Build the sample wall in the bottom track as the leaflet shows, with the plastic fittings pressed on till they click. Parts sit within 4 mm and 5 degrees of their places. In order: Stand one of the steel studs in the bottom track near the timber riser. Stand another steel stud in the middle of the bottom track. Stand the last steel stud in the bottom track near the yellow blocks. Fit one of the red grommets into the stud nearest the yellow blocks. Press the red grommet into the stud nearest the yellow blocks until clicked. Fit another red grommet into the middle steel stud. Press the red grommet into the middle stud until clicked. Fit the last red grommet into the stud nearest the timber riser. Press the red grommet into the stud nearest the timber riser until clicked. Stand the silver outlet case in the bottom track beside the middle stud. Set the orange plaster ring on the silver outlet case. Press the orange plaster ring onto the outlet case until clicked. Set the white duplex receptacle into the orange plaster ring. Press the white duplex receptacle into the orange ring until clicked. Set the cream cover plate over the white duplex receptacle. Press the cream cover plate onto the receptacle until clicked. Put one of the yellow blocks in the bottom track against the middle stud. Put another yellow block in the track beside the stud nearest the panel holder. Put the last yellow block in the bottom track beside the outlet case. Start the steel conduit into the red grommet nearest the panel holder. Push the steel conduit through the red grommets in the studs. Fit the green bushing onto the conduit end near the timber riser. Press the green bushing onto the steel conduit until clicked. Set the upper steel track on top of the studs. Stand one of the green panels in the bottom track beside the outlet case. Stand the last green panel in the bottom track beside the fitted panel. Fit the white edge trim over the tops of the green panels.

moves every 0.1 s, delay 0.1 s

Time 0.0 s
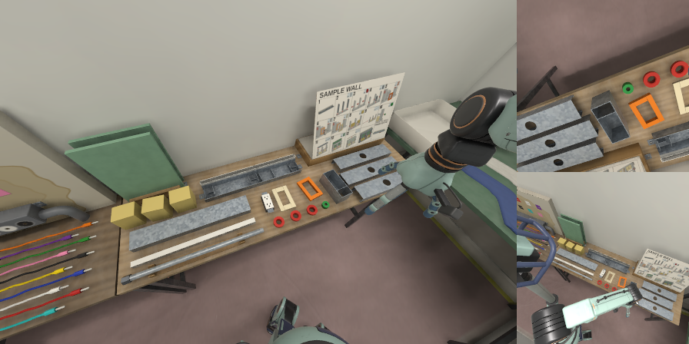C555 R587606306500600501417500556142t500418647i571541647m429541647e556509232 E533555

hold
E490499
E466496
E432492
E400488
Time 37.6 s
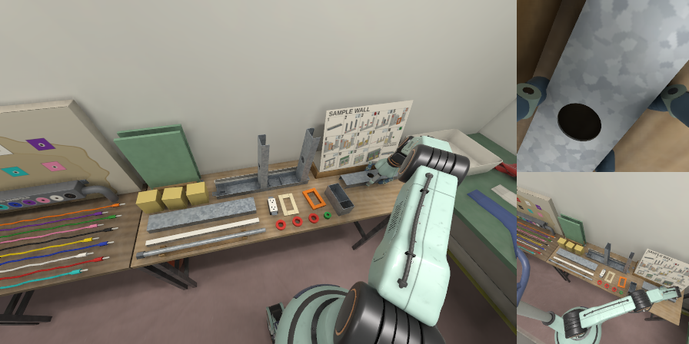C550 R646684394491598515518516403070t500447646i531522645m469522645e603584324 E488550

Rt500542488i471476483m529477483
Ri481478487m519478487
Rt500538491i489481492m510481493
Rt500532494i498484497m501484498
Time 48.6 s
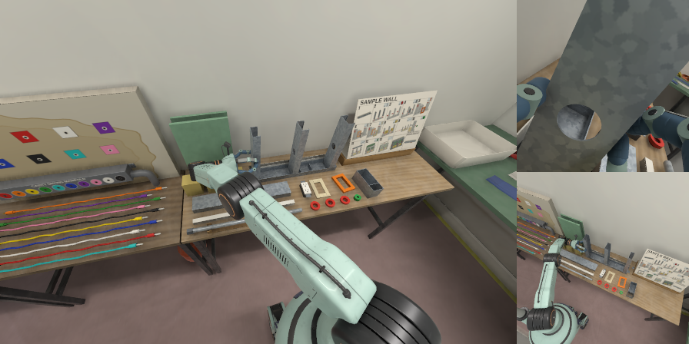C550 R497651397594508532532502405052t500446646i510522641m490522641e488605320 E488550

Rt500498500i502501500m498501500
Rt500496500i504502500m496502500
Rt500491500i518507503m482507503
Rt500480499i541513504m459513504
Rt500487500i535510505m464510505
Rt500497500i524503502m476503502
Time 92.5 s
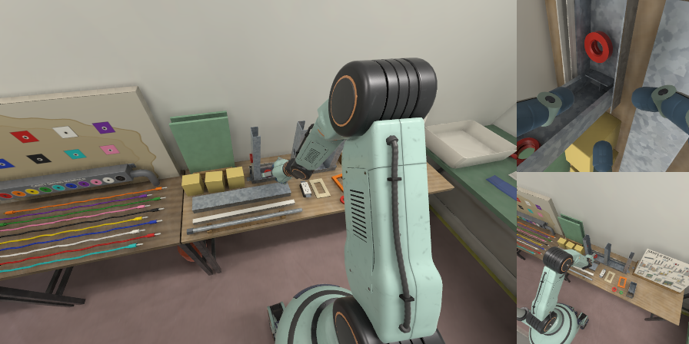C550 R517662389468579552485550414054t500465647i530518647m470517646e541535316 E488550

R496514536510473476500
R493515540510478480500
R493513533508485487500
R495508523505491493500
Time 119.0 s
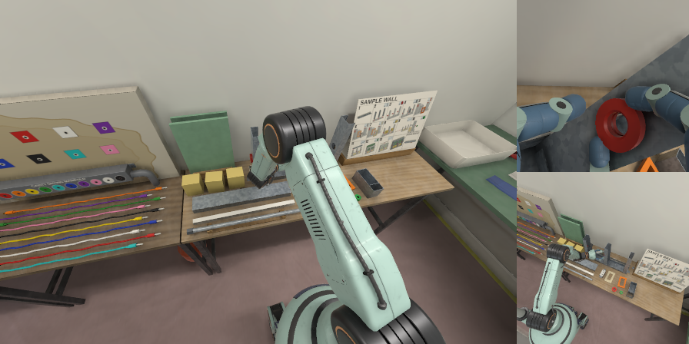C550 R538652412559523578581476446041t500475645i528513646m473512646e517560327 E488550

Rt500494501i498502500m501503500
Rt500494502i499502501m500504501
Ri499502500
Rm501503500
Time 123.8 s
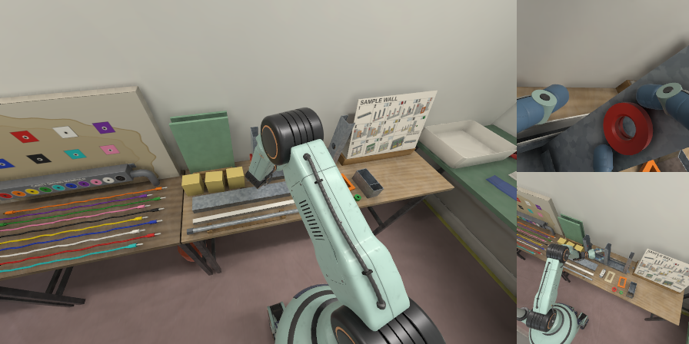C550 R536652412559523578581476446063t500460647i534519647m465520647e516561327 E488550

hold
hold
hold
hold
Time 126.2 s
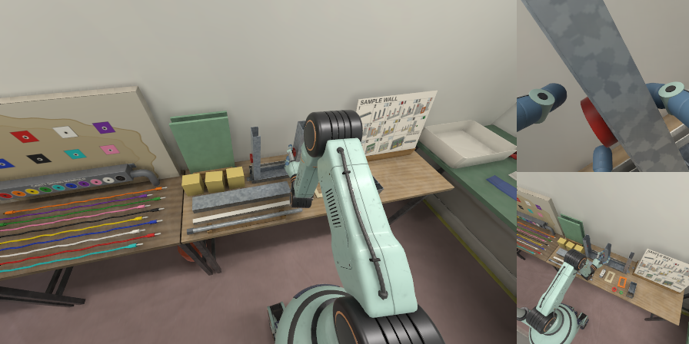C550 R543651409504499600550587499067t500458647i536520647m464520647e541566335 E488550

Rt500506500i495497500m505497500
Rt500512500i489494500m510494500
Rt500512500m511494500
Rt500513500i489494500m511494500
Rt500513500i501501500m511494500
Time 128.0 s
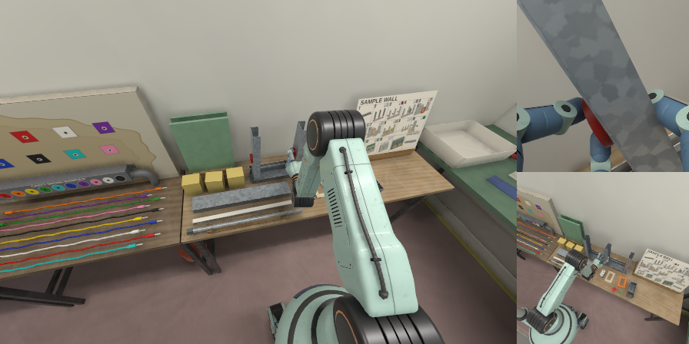C550 R543652410501499600551586500027t500480643i521512642m481508644e542566335 E488550

R501499497500503501500
hold
hold
Ri496498499
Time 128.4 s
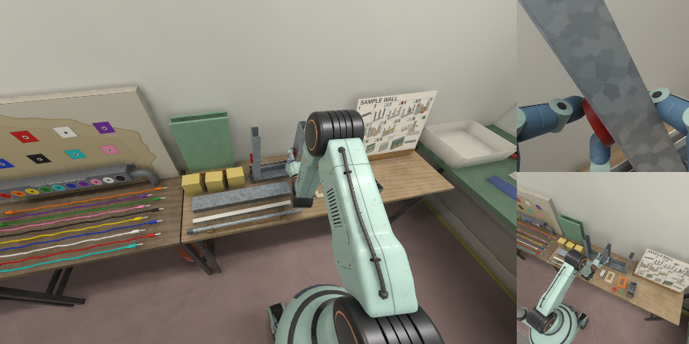C550 R543652409502499600550587499034t500477643i525514643m479509644e542566335 E488550

R500499499500501501500i495497498
hold
Rt500492502i500500499m493505501
Rt500486503i505504502m490507502
Rt500483503i508506503m491507502
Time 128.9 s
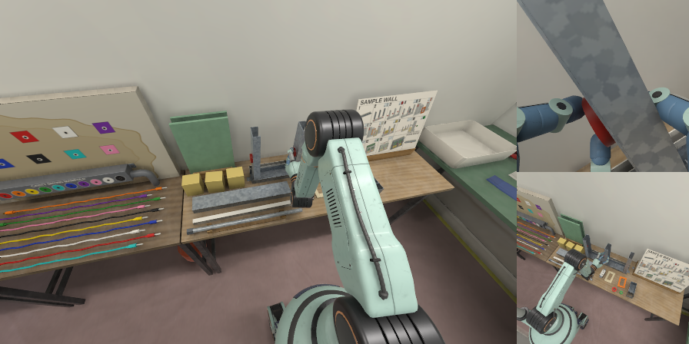C550 R543652409503500600549587499036t500476643i525514643m477511645e541566335 E488550

R500500500t500487502i510506503m494505501
Rt500497501i504502502
hold
R501500499t500500499i502501500m496503500
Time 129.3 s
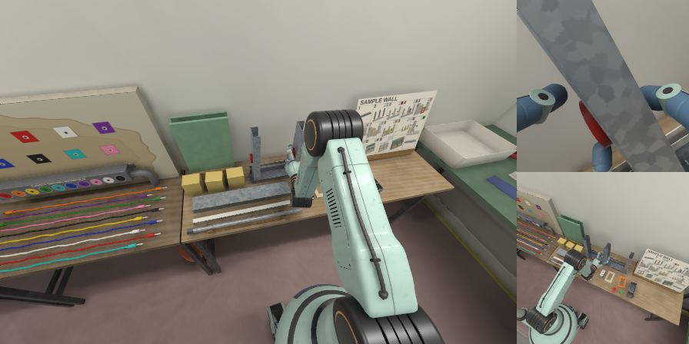C550 R543651409503499600549587499061t500460647i534519646m468518646e541566335 E488550

R506500497t500499500
R511500493t500498500
R512500481m499501500
R509500470500500497500t500501500i499500500m501500500
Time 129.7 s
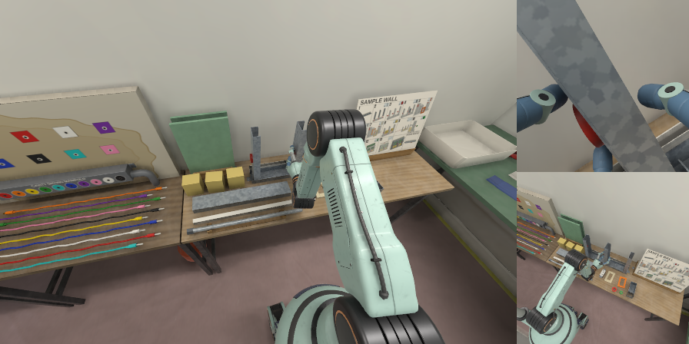C550 R546651408504499600549587499065t500459647i535520646m465520646e543565335 E488550

R505500472501498484500t500508498i491495498m509495498
R502501480503496471500t500501500i499500500m501499500
R501501487503494462500t500510498i487493497m513492497
R500500491503493457500t500497501i503502501m497502501
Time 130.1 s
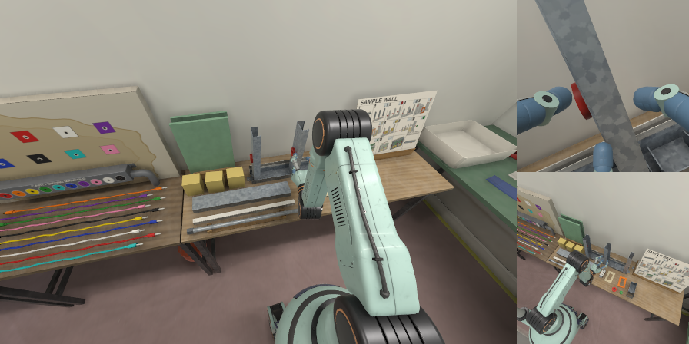C550 R548652396499497600573568502057t500463646i531518646m469518646e548566336 E488550

R500500492503493456500
R499500492503494459500
R499500494502495470500
R499500496501496479500
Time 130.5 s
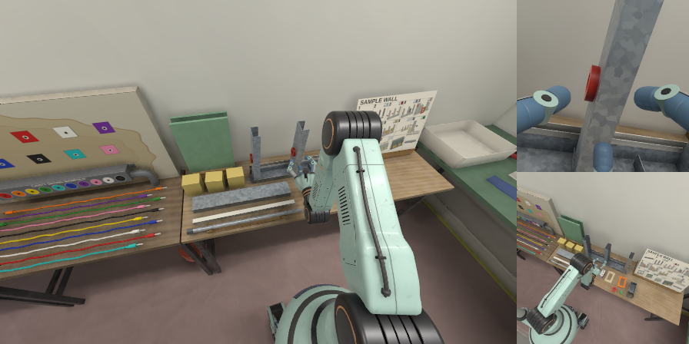C550 R547652393489498599598514512061t500461647i533519646m467519646e553566336 E488550

R500500498501498489500
hold
hold
hold
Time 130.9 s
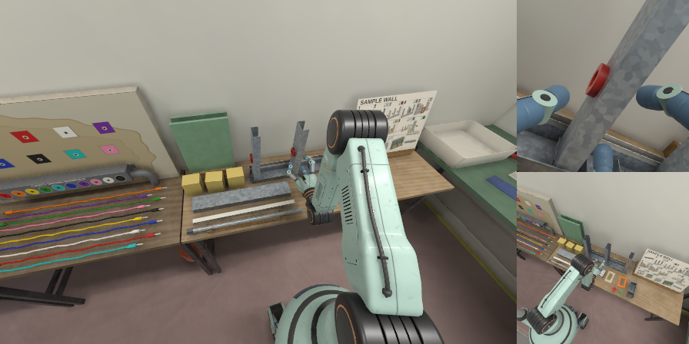C550 R547652392486499599599500514062t500461647i534520646m466520646e554566336 E488550

hold
hold
R503502499496505503500
R507503497492510507500
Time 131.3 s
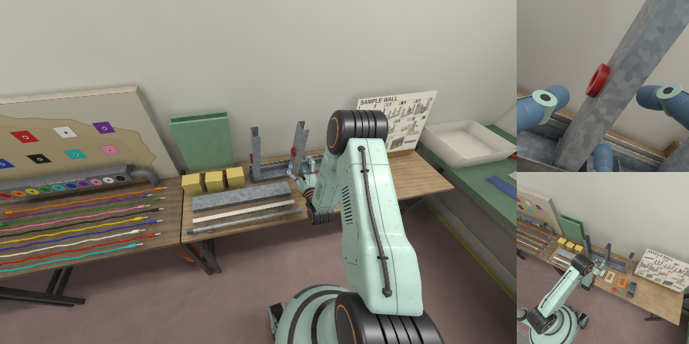C550 R548652392487500599599501513062t500461647i534520646m466520646e554566336 E488550

R512503493489517512500
R519503489487525517500
R524501485489529520500
R528499483492531521500
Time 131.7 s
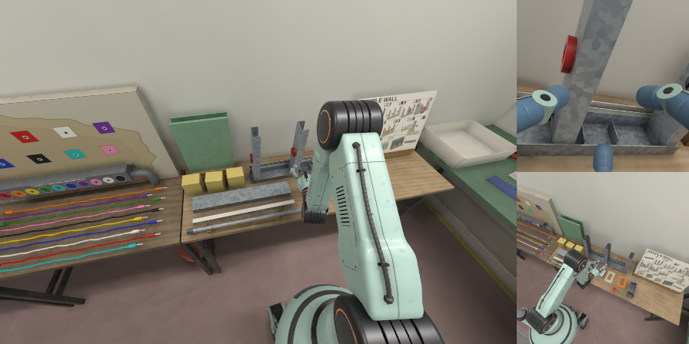C550 R555654388513516598596521483062t500461647i534520646m466520646e546558333 E488550

R530499481496531521500
R532498480499532522500
R531499479502533522500
R529501479504532520500
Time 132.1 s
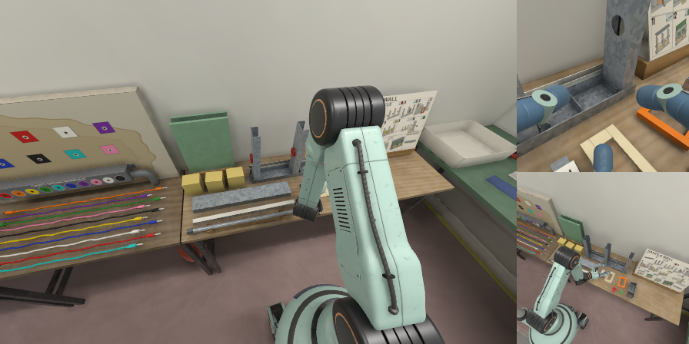C550 R569653380547530583568548444062t500461647i534520646m466520646e539549326 E488550

R528503479506532520500
R528505479508532520500
R526507481509531519500
R525509482510532518500
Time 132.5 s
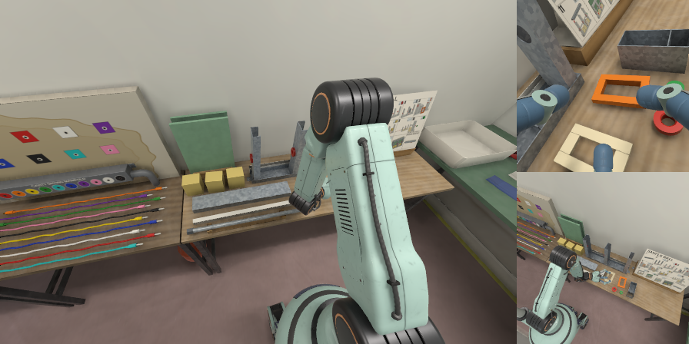C550 R581655370570540559520568430062t500461647i534520646m466520646e538544323 E488550

R523511486512532517500
R522512489513531516500
R521515492514531516500
R520517496515530515500
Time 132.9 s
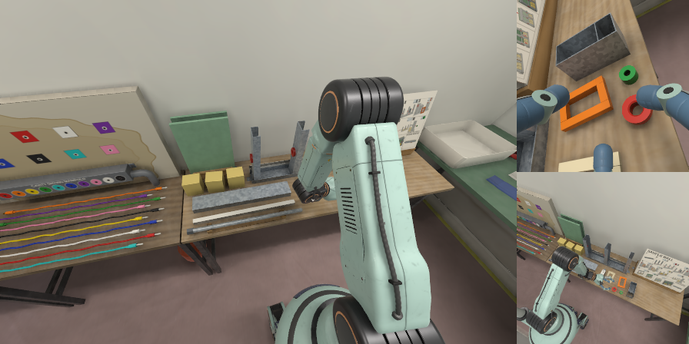C550 R591661363579551533471579447062t500461647i534520646m466520646e542544323 E488550

R519518502515529514500
R518517507515526512500
R514514508512520509500
R509509507508513506500
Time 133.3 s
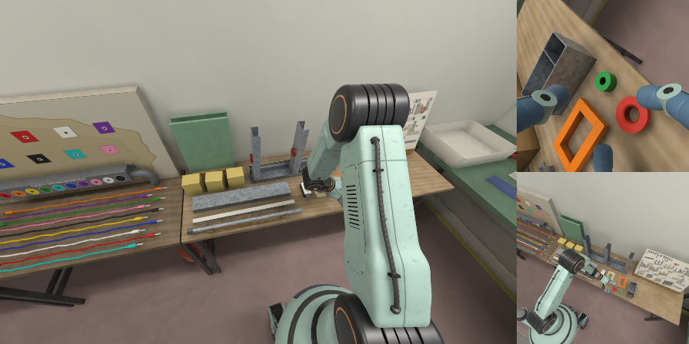C550 R600669364577563512439578487062t500461647i534520646m466520646e549548327 E488550

R505504504504506503500
hold
R500500500
R500500500500500500500
R500501500
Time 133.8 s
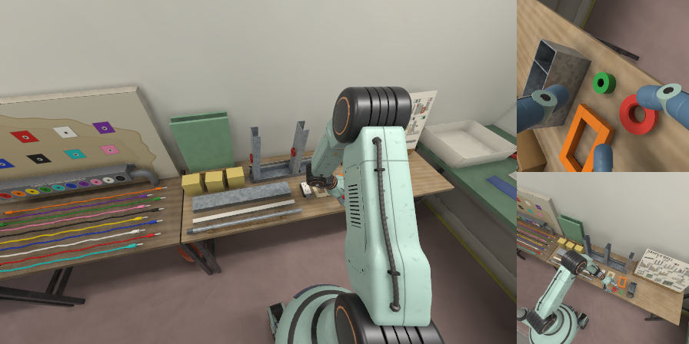C550 R601670365576564510436577493062t500461647i534520646m466520646e551549327 E488550

R502507500
R503514501
R504517501
R505516501
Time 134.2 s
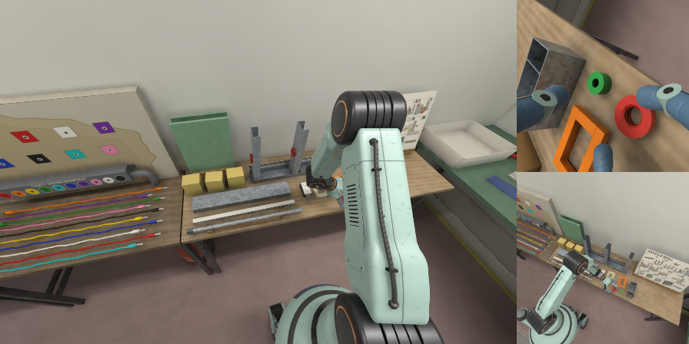C550 R602675365576564510436577493062t500461647i534520646m466520646e551552329 E488550

R505514501
R504513500
R503509500
R502505500t500506500i495497500m505497500
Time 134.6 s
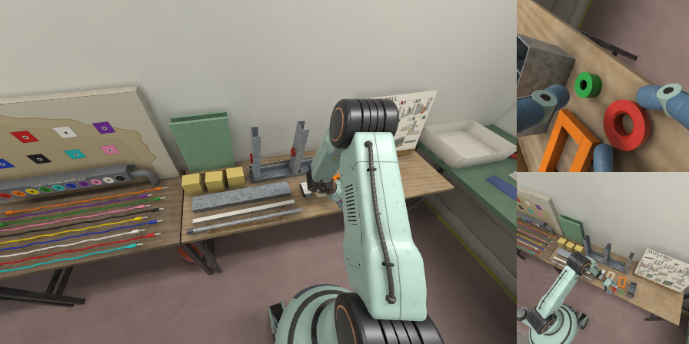C550 R604681365576564510436577493062t500461647i534520646m466520646e553558332 E488550

R500503500t500501500i499499500m501499500
R500502500t500505499i494496499m506496499
Rt500505500i496497500m504497500
Rt500505500
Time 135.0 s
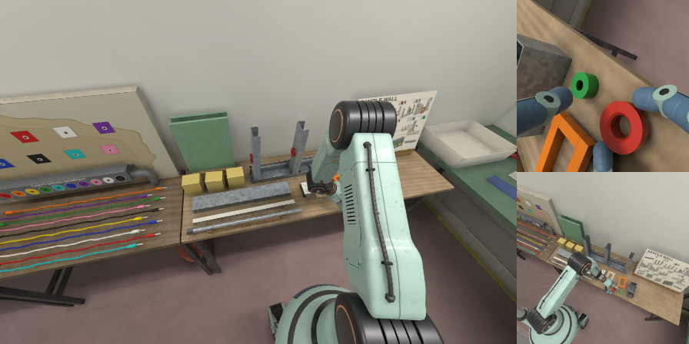C550 R604682365576564510436577493051t500466646i529517646m471517646e553559333 E488550

Rt500504501i500500501m500500501
Rt500501500i499500500m502500500
Rt500503499i494497498m506497498
Rt500505498i491495497m509495497
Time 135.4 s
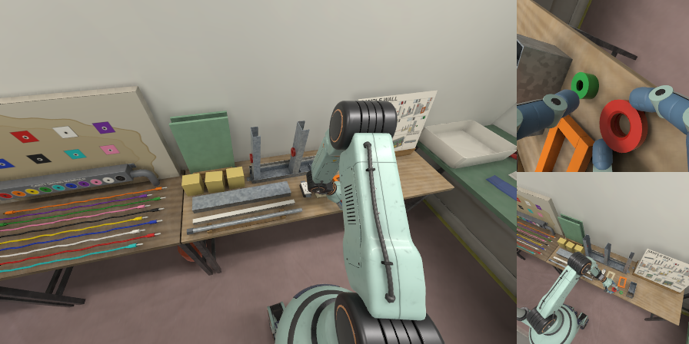C550 R604682365576564510436577493047t500470646i529516647m472516647e553559333 E488550

hold
Rt500504499i491496498m509496498
hold
Ri491498498
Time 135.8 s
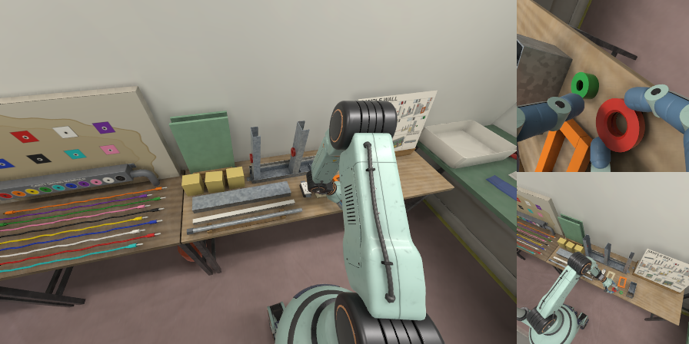C550 R604682365576564510436577493040t500475645i528512646m473513646e553559333 E488550

hold
hold
R500486501500499500500
R499472502498497499500
R495471508492487496500
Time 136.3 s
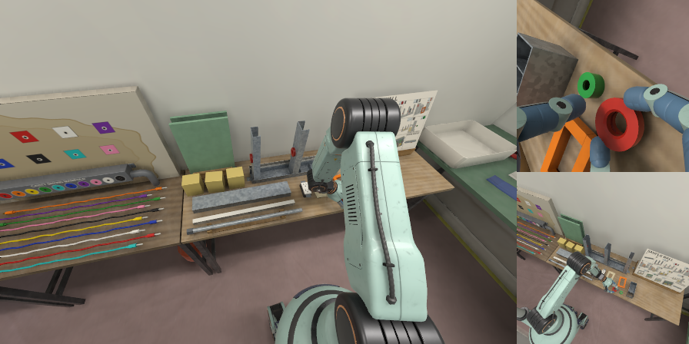C550 R604676366576564511437577491040t500476645i528512646m473512646e553554330 E488550

R491477515486477492500
R489484520483472489500
R488489522482470487500
R486490524482469486500
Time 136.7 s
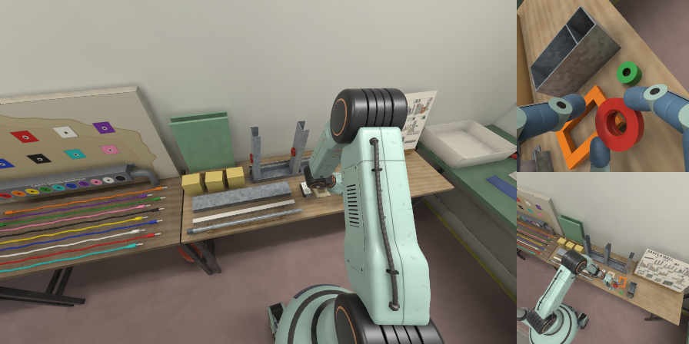C550 R600668374578557527460578451040t500476645i528512646m473512646e549550328 E488550

R485490524482469485500
R485490524482470483500
R485490524483471482500
R485490524484471481500
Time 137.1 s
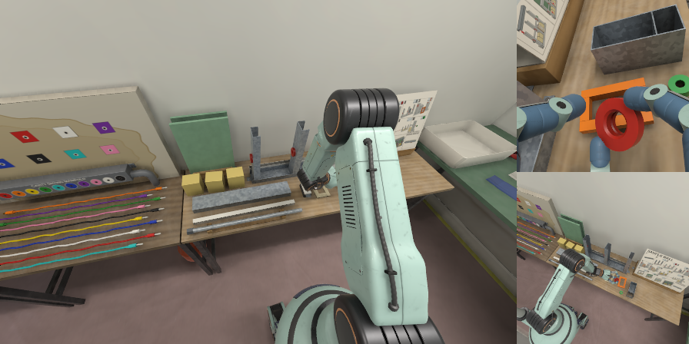C550 R594664384575549544500566425040t500476645i528512646m473512646e547550328 E488550

R484490524484471479500
R485490523485472478500
R487489522485472477500
R490490521486473476500
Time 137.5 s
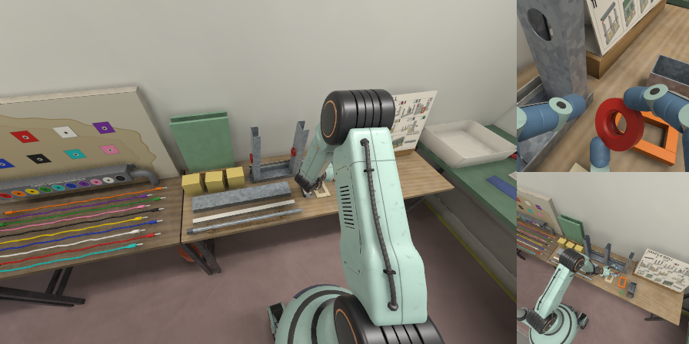C550 R588659395566540563551539423040t500476645i528512646m473512646e546551328 E488550

R492489521487474474500
R496489521489476472500
R500489522490478472500
R501491527493484479500
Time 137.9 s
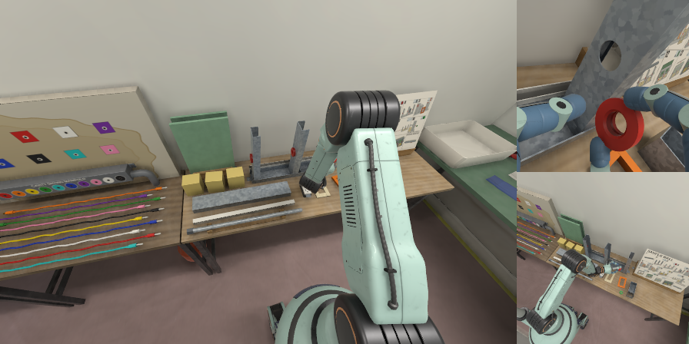C550 R585653406552529580585492448040t500476645i527512646m473512646e550552329 E488550

R500494531496490486500
R497498530498495494500
R496499526
R498499515500500500500
